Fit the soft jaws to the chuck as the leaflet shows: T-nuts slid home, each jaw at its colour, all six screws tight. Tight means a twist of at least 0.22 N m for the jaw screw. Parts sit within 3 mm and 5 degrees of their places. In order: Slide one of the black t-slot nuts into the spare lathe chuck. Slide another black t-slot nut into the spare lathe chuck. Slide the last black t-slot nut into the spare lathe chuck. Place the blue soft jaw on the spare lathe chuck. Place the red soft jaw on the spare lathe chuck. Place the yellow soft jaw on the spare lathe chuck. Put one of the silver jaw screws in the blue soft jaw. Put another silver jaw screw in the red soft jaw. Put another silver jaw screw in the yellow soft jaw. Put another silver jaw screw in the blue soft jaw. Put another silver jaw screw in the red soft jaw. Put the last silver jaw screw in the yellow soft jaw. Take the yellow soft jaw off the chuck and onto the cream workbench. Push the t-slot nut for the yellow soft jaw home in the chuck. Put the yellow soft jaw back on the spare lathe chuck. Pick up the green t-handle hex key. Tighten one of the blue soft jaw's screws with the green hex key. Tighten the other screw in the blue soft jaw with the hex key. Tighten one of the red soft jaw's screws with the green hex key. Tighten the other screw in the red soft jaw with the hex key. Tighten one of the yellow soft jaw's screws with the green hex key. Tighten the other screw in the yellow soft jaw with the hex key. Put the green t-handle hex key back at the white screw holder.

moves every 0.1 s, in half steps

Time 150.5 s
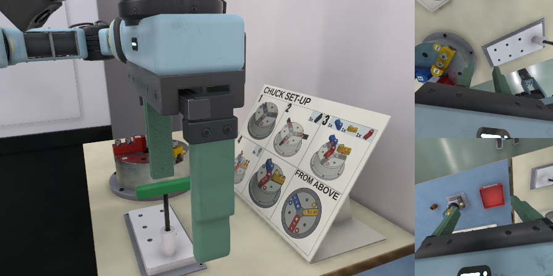C518 R498532306500600500463500593110e453473244 L476559427500600501477501403040e428507487

L515500388498452500500
L515500388500452500500
L515500386500454500500
L515500388500456498500
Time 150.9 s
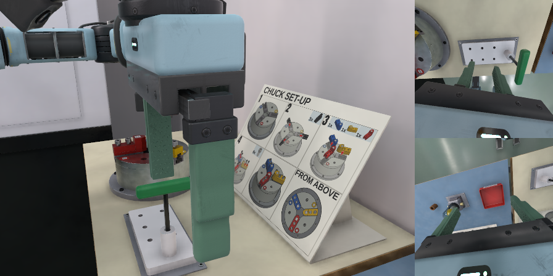C518 R498532306500600500463500593110e453473244 L479559402500600501513501401040e442507469

L513500398500464498500
L511500413498472500500
L509500437498480500500
L506500462500488500500
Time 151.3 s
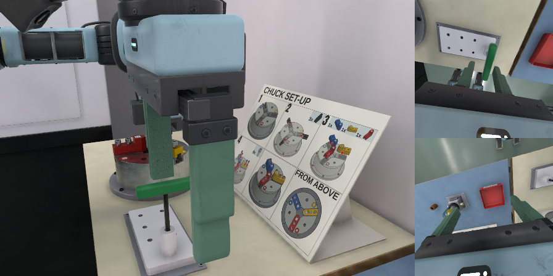C518 R498532306500600500463500593110e453473244 L482559383499600500535500406040e449507453

L501500484
hold
hold
hold
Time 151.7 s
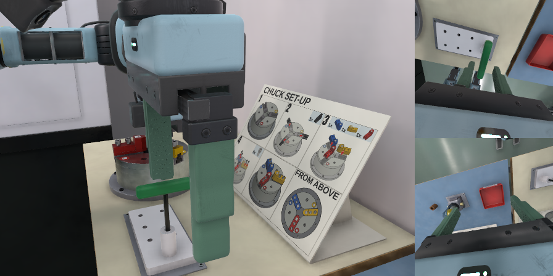C518 R498532306500600500463500593110e453473244 L482559381500600500537501407040e450507451

L502514502
L502528502
L500542500
L500548500
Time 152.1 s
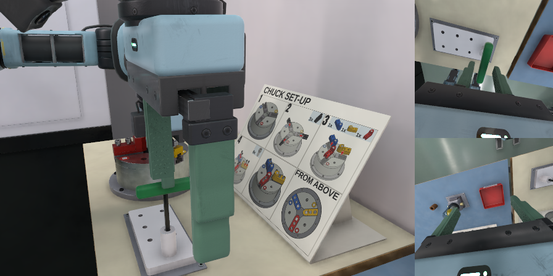C518 R498532306500600500463500593110e453473244 L482565381500600500537500407040e450510451

L500542502500502498500
L500530500
L500520500
L500514500
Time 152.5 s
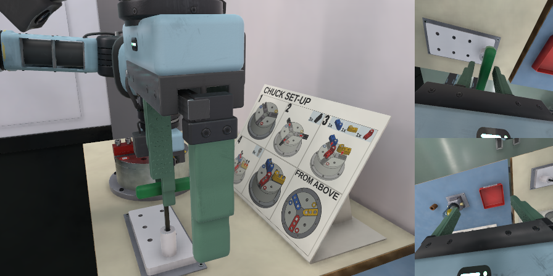C518 R498532306500600500463500593110e453473244 L482572381500600500536500407040e449514451

L500508500
hold
hold
L500500500500500500487
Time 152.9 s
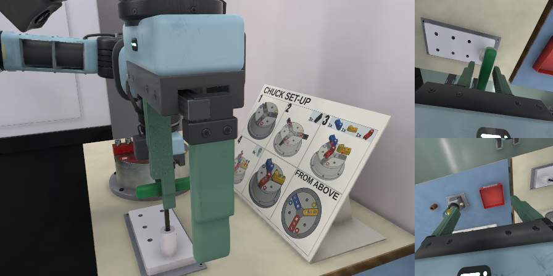C518 R498532306500600500463500593110e453473244 L482573381500600500536500407040e449515451

hold
hold
hold
L500500500500500500473
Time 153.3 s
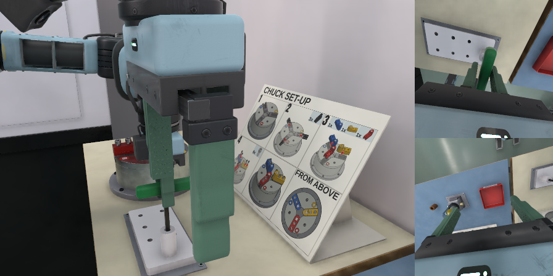C518 R498532306500600500463500593110e453473244 L482573381500600500536500407027e449515451

hold
hold
hold
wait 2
L500488500
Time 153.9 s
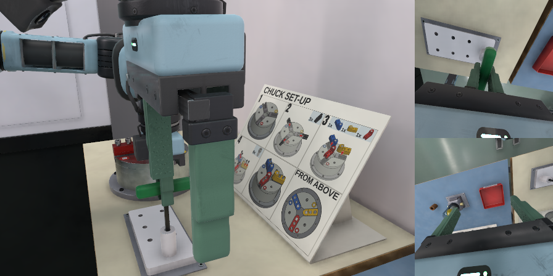C518 R498532306500600500463500593110e453473244 L482573381500600500536500407017e449515451

L500470500
L500440498
L498416500
L496398511500496500500
